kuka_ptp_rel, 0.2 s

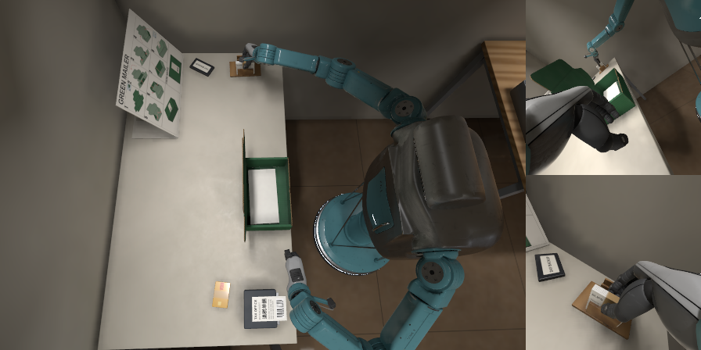R joints 62 53 -33 56 25 -71 87, 609 -646 72, 34 2 -94, 6 -100 0, 11, tips 15 32 125, 21 58 126, 4 58 126. L joints 51 54 -30 110 98 -77 -40, 460 202 128, 3 -16 -99, -17 97 -16, 33, tips 15 -22 124, 21 -71 126, 4 -71 125. Torso joints 240. Base. Camera 590 247 1218, -4 -32 -95, -100 3 3

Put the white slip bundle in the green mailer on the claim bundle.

R: PTP_REL {A1 0.17, A2 0.04, A3 0.03, A4 0.09, A5 0.01, A6 -0.22, A7 -0.11}
R: GRIP(0.0)
R: SET_thumb({thumb_x -0.1, thumb_y 3.4, thumb_z -1.2})
R: SET_index({index_x 0.1, index_y -2.0, index_z -1.3})
R: SET_middle({middle_x 0.0, middle_y 1.7, middle_z -0.8})
L: GRIP(33.0)
